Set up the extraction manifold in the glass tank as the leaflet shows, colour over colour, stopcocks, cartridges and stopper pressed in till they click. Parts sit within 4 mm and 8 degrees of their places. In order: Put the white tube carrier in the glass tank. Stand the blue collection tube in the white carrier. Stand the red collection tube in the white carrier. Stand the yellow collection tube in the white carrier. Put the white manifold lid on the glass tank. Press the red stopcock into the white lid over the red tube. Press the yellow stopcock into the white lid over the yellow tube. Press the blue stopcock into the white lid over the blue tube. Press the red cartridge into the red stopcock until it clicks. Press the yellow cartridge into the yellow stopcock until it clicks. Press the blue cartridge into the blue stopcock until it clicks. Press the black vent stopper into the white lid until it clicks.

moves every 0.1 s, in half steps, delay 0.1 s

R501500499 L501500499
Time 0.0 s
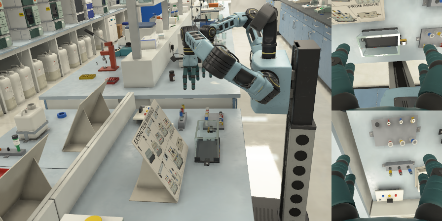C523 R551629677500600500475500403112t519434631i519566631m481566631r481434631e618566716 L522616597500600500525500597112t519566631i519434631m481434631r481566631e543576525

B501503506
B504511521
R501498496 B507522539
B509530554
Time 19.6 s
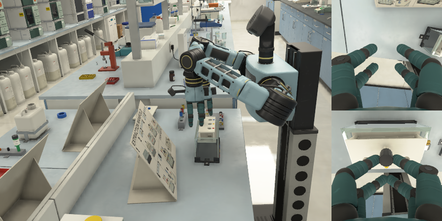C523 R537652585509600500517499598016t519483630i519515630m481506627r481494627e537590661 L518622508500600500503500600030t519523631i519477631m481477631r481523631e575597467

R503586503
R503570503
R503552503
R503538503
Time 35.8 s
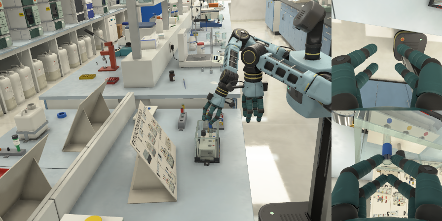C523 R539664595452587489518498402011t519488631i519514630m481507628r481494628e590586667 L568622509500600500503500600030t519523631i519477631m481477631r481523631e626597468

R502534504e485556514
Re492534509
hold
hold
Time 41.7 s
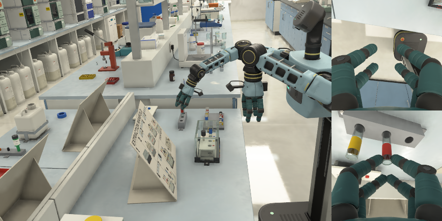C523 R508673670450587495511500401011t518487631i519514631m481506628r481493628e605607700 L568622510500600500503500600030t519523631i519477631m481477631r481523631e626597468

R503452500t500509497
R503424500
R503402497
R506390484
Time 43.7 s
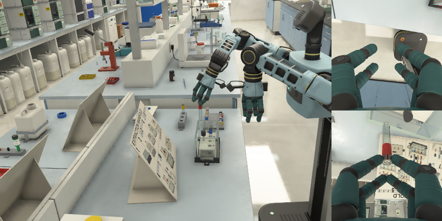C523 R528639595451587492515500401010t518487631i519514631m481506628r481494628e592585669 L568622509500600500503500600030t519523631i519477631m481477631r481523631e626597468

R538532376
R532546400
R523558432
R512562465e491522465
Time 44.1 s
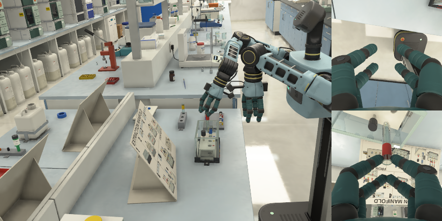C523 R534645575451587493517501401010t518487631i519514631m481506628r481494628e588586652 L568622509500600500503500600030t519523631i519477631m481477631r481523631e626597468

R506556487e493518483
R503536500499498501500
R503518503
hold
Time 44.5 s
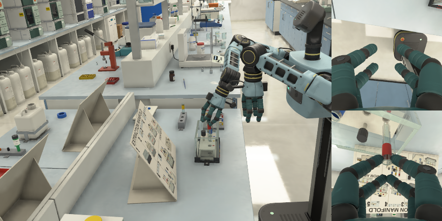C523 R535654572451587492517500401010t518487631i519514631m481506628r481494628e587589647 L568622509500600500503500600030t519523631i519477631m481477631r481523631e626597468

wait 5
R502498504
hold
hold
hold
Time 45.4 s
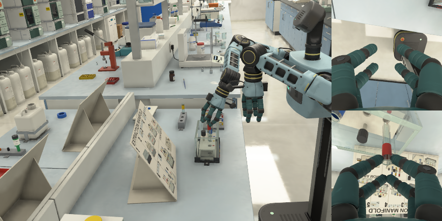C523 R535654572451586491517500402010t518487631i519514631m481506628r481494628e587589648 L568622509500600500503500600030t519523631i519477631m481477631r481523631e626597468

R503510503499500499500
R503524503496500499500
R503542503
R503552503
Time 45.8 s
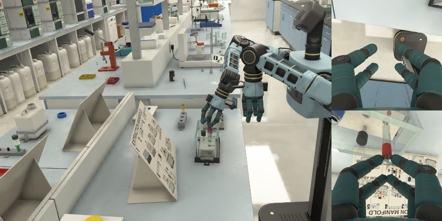C523 R535657573451587490517499402010t518487631i519514631m481506628r481494628e586590648 L568622509500600500503500600030t519523631i519477631m481477631r481523631e626597468

R504562501
R503564503
R503556500
R501542501
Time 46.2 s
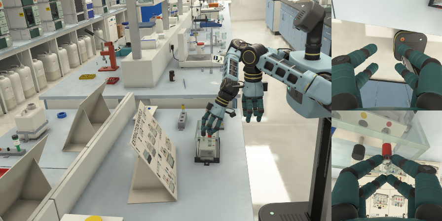C523 R535667572451587490517498402010t518487631i519514631m481506628r481494628e585594648 L568622509500600500503500600030t519523631i519477631m481477631r481523631e626597468

R501524501
R503510503500500500500
hold
hold
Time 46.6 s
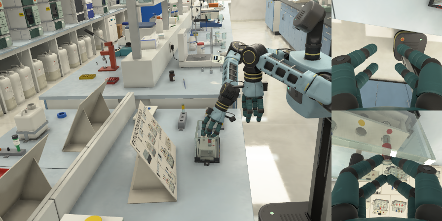C523 R535671572451587490517498402010t518487631i519514631m481506628r481494628e584597647 L568622509500600500503500600030t519523631i519477631m481477631r481523631e626597468

hold
Rt500506498i500489496m500496499r500504499
Rt500502500i500496499m500499500r500501500
Rt500499500i500501500m500501500r500499500
Rt500497500i500503500m500503500r500497500
Rt500495500i500505500m500505500r500495500
Rt500494499i500506499m500508501r500492501
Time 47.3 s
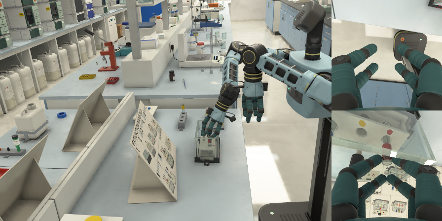C523 R535671573451587490517499402015t518485631i519516631m481508628r481491628e584597647 L568622509500600500503500600030t519523631i519477631m481477631r481523631e626597468

Rt500496500i500503500m500509502r500492502
Rm500507502r500493502
R501494501m500505502
R501478501m500503501r500497501
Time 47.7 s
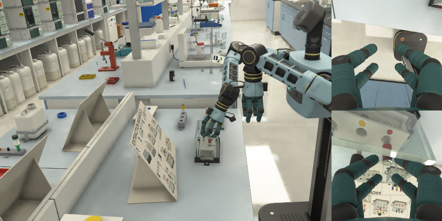C523 R535671573451587490517499402024t518480631i519520631m481517630r481483630e584597647 L568622509500600500503500600030t519523631i519477631m481477631r481523631e626597468

R503456503
R502426504
R499408513t500501500i500499500e514456518
R493410542
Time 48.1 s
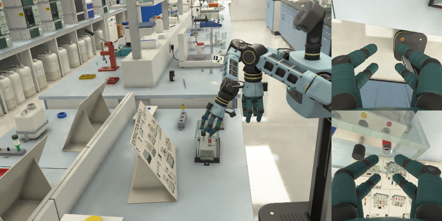C523 R535664573451587490518499402024t518480631i519520631m481519631r481481631e585595648 L568622509500600500503500600030t519523631i519477631m481477631r481523631e626597468

R486426573
R480454605500502500500
R475476625
R473492633500504500500
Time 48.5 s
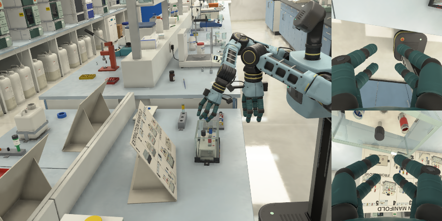C523 R532652584451587490517498402022t518481631i519519631m481519631r481481631e588588657 L568622509500600500503500600030t519523631i519477631m481477631r481523631e626597468

R472498638
R472500638503504500500e532506590
R473500636
R473500636
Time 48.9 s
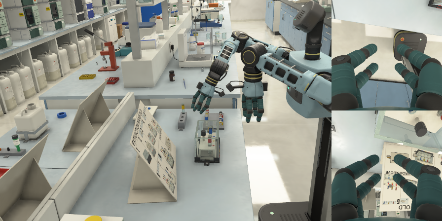C523 R527652607451586491516498401022t518481631i519519631m481519631r481481631e592589675 L568622509500600500503500600030t519523631i519477631m481477631r481523631e626597468

R474500638501502499500
R473500639500504500500
R472500638e544520565
R473500636501504501500e543518557
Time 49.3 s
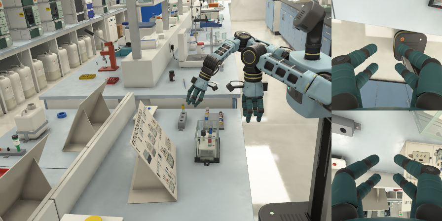C523 R522652630451587491515499401022t518481631i519519631m481519631r481481631e599592689 L568622509500600500503500600030t519523631i519477631m481477631r481523631e626597468

R474500635e540518549
R474500635503504500500
R473500636
R473500636
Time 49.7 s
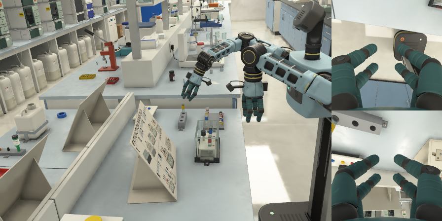C523 R517652652451587493513499401022t518481631i519519631m481519631r481481631e607595699 L568622509500600500503500600030t519523631i519477631m481477631r481523631e626597468

R471502635501504501500
R474512629
R478526619
R484560585
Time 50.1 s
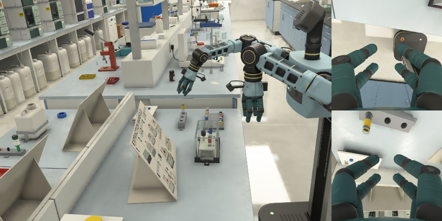C523 R512653674450587494512499401022t518481631i519519631m481519631r481481631e611600704 L568622510500600500503500600030t519523631i519477631m481477631r481523631e626597468

R493586547501504501500e492526501
R498590517
R501576501
R503556497
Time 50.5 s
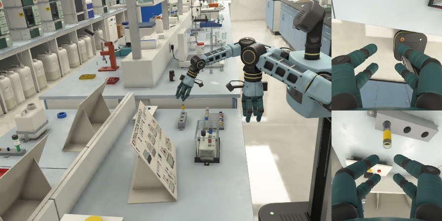C523 R510666683450587495510500401022t518481631i519519631m481519631r481481631e611604705 L568622510500600500503500600030t519523631i519477631m481477631r481523631e626597468

R504542498
R503526500
R503512500
hold
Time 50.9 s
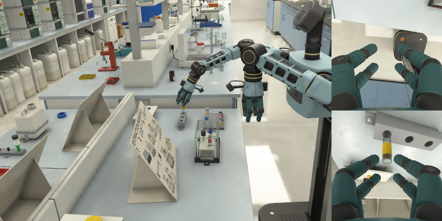C523 R510673683450587495510500401022t518481631i519519631m481519631r481481631e610607704 L568622510500600500503500600030t519523631i519477631m481477631r481523631e626597468

R503500500
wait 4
R503498497
hold
hold
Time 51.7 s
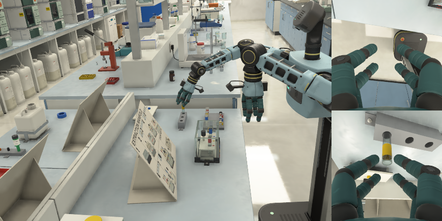C523 R510673682450587495510500401022t518481631i519519631m481519631r481481631e610607704 L568622510500600500503500600030t519523631i519477631m481477631r481523631e626597468

hold
R500500500
Rt500505500i500495500m500495500r500504500
hold
Rt500505500i500495500r500504500
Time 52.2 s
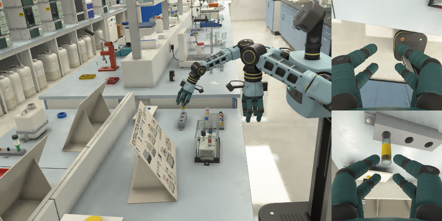C523 R510673682450587495510500401018t518483631i519517631m481517631r481483631e610607704 L568622510500600500503500600030t519523631i519477631m481477631r481523631e626597468

Rt500505500i500495500m500495500r500504500
Rt500501500i500499500m500499500r500502500
Rt500503498i500494497m500496498r500504498
Rt500506497i500489496m500492497r500508497
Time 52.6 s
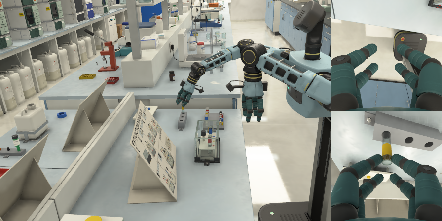C523 R510673682450587495510500401013t518486632i519515632m481513631r481487631e610607704 L568622510500600500503500600030t519523631i519477631m481477631r481523631e626597468

Rt500509496i500486494m500489495r500511495
hold
Rt500509497
R503494500r500505498
R503478500
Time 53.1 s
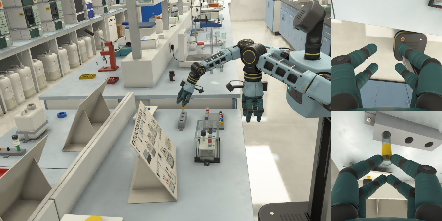C523 R510673682450587495510500401011t518487631i519514631m481506628r481493628e610607704 L568622510500600500503500600030t519523631i519477631m481477631r481523631e626597468

R503456500
R503428500
R501404499
R501392499
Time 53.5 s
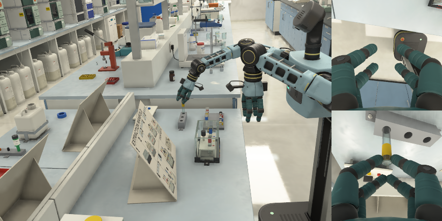C523 R510668682450586495510500401010t518487631i519514631m481506628r481493628e611605705 L568622510500600500503500600030t519523631i519477631m481477631r481523631e626597468

R502388494e501462493
R506390484
R511394467500498500500
R519408439
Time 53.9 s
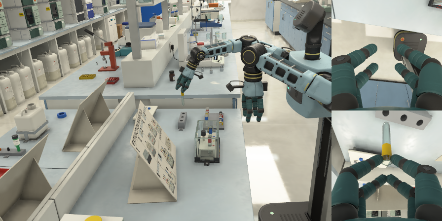C523 R510650682450586495510500401010t518487631i519514631m481506628r481493628e612600704 L568622510500600500503500600030t519523631i519477631m481477631r481523631e626597468

R523426414
R530452390
R534474377499498499500
R536488372e480470471
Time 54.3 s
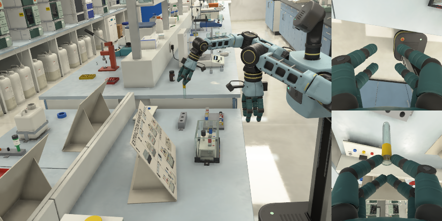C523 R514636669450586495511500401010t518487631i519514631m481506628r481493628e612594702 L568622510500600500503500600030t519523631i519477631m481477631r481523631e626597468

R537496370499496499500
R539498369
R539500369500496500500
R536500369
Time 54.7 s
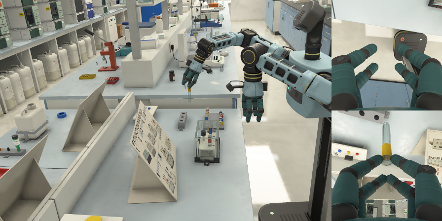C523 R519635648450587494512500401010t518487631i519514631m481506628r481493628e608589697 L568622510500600500503500600030t519523631i519477631m481477631r481523631e626597468

R536500369
R537500370499496499500e462470434
R537498370
R537498370
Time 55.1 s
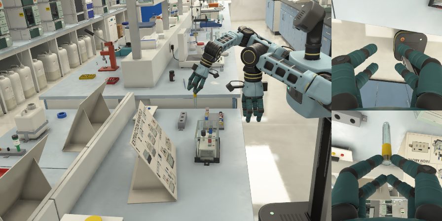C523 R525635626450587494513500401010t518487631i519514631m481506628r481493628e602585688 L568622509500600500503500600030t519523631i519477631m481477631r481523631e626597468

R539498369
R537498370499496501500
R538502373
R535520382
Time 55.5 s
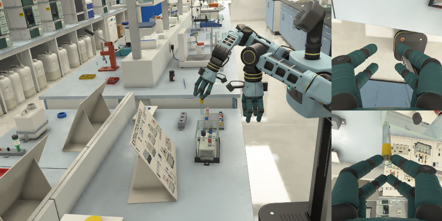C523 R531635603451587493514500401010t518487631i519514631m481506628r481493628e596581674 L568622509500600500503500600030t519523631i519477631m481477631r481523631e626596468

R532546395499496499500e475504414
R522574426
R513592461
R508588488499498501500
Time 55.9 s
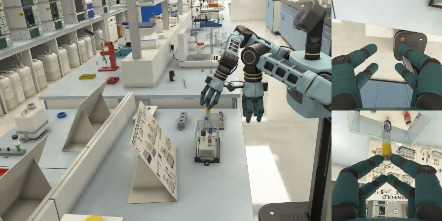C523 R536641585451587492516500401010t518487631i519514631m481506628r481493628e592581660 L568622509500600500503500600030t519523631i519477631m481477631r481523631e626597468

R504568501
R503540503499498501500
hold
hold
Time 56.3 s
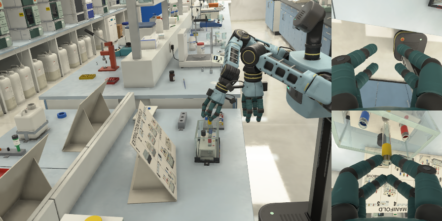C523 R537654583451587492517500401010t518487631i519514631m481506628r481493628e589585657 L568622510500600500503500600030t519523631i519477631m481477631r481523631e626597468

hold
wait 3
R502498504
hold
hold
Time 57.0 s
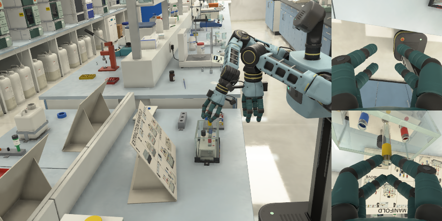C523 R537654583451587491517500402010t518487631i519514631m481506628r481493628e589585657 L568622509500600500503500600030t519523631i519477631m481477631r481523631e626597468

hold
R504512504
R503524505497500500500
R503542505
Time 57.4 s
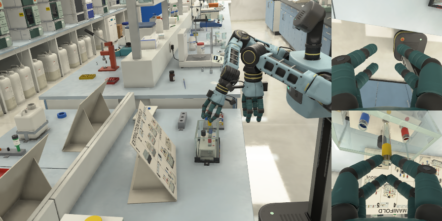C523 R537655583451587491517500402010t518487631i519514631m481506628r481493628e589585658 L568622509500600500503500600030t519523631i519477631m481477631r481523631e626597468

R502552504
R503562503e482548500
R504564501e476574509
R503556503e478578513
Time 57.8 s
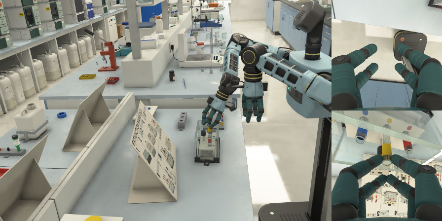C523 R537664584451587490517499402010t518487631i519514631m481506628r481493628e587589658 L568622509500600500503500600030t519523631i519477631m481477631r481523631e626597468

R502542504e484566510
R502524504
hold
hold
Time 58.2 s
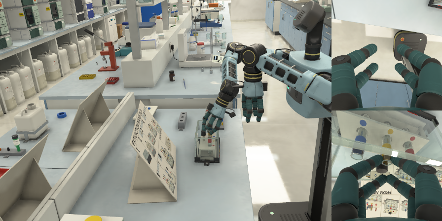C523 R537671584451587490517499402010t518487631i519514631m481506628r481493628e584600660 L568622509500600500503500600030t519523631i519477631m481477631r481523631e626597468

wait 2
R501500501t500506498i500490496m500496499r500503499
Rt500502500i500497499m500499500r500501500
Rt500499500i500501500m500501500r500499500
Rt500497500i500503500m500503500r500497500
Rt500495500i500505500m500505500r500495500
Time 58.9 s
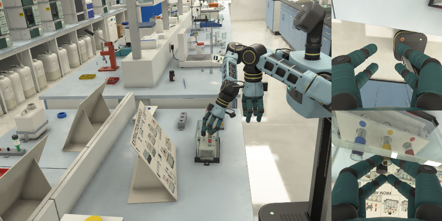C523 R537671584451586490517499402013t518486631i519515631m481507628r481492628e584601660 L568622509500600500503500600030t519523631i519477631m481477631r481523631e626597468

hold
Rt500498500
Ri500503500
R503494500i500503500
R503476500
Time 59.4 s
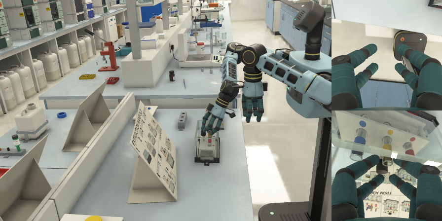C523 R537671584451586490517499402020t518482631i519518631m481511628r481488628e584601660 L568622509500600500503500600030t519523631i519477631m481477631r481523631e626597468

R503452503
R502422507i500500501m500502500r500499500
R505404515501498499500t500499499i500499500m500505501r500496501
R511406545504492496500t500499500m500506502r500495502
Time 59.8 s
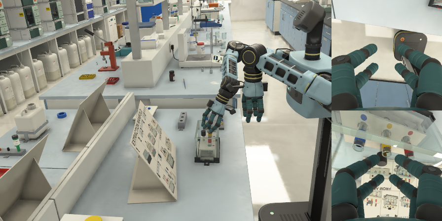C523 R537665584451586490517499402023t518482631i519520631m481512629r481488628e585598661 L568622509500600500503500600030t519523631i519477631m481477631r481523631e626597468

R522422578506486490500m500505502r500495502
R528446610508482485500m500504502r500496502e542476601
R533464628509480484500
R535478638510478482500
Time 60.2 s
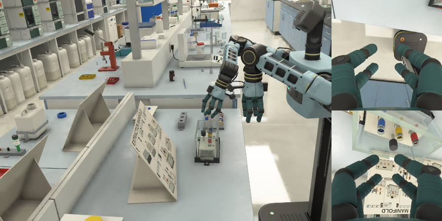C523 R539651594455589489524500403023t518481631i519520631m481518631r481483630e589593672 L568622509500600500503500600030t519523631i519477631m481477631r481523631e626597468

R537482639512478481500m500501500r500499500
R536484641512476481500r500499500
R536484641512476481500
R537484642510476480500
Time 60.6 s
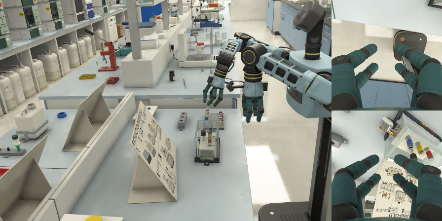C523 R545648616465593489536503407023t518481631i519519631m481519631r481481631e600593691 L568622509500600500503500600030t519523631i519477631m481477631r481523631e626597468

R538484641510478480500
R538484641512478481500e575518561
R537486639512478481500
R537486639512476481500
